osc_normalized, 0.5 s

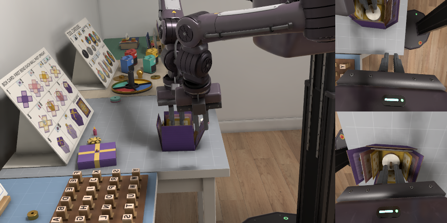R 426 9 68, 0 -1 -100, 99 -14 0, 16. L 401 178 131, -16 -32 -94, -96 29 6, 12. Base. Camera 695 1123 568, -20 -91 -37, -97 24 -6

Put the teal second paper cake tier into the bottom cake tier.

[0.130, -0.455, 0.309, 0.000, 0.000, 0.000, -0.03, 0.000, -0.002, 0.000, 0.000, 0.000, 0.000, 0.78, 0.000, 0.000, 0.000]
